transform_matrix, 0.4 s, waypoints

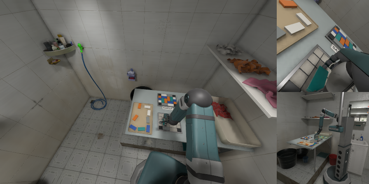R 484 186 904, -11 -6 -99, 91 38 -12, 44, tips 15 6 124, 15 86 125, 6 44 66. Base. Camera 8 213 1790, 58 34 -74, 50 -86 0
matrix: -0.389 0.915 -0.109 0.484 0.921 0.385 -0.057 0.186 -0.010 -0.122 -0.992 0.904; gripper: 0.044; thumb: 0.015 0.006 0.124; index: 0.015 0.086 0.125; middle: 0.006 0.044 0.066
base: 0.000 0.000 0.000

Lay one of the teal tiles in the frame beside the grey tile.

matrix: -0.389 0.915 -0.108 0.484 0.921 0.384 -0.058 0.189 -0.012 -0.122 -0.992 0.890; gripper: 0.029; thumb: 0.015 0.012 0.125; index: 0.015 0.081 0.125
base: 0.000 0.000 0.001
